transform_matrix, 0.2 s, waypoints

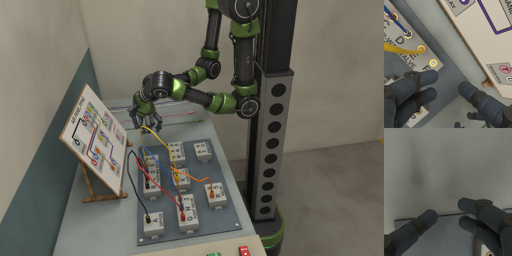R 439 43 78, -16 -10 -98, -98 -13 17, 23, tips 0 -20 145, 12 20 147, -12 19 147. L 468 218 200, 24 -4 -97, 75 -63 21, 23, tips 0 21 146, 12 -19 147, -12 -20 147. Base. Camera 309 1221 822, -4 -84 -54, -99 8 -6
right matrix: 0.140 -0.977 -0.162 0.439 -0.987 -0.125 -0.098 0.043 0.076 0.173 -0.982 0.078; gripper: 0.023; thumb: 0.000 -0.020 0.145; index: 0.012 0.020 0.147; middle: -0.012 0.019 0.147
left matrix: 0.623 0.746 0.237 0.468 0.773 -0.633 -0.039 0.218 0.121 0.207 -0.971 0.200; gripper: 0.023; thumb: 0.000 0.021 0.146; index: 0.012 -0.019 0.147; middle: -0.012 -0.020 0.147
base: 0.000 0.000 0.000

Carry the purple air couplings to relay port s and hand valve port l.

right matrix: 0.114 -0.975 -0.191 0.438 -0.984 -0.084 -0.158 0.024 0.138 0.206 -0.969 0.076; thumb: 0.000 -0.021 0.145; index: 0.012 0.019 0.147
left matrix: 0.662 0.697 0.276 0.492 0.723 -0.691 0.011 0.206 0.199 0.192 -0.961 0.195; index: 0.012 -0.020 0.147
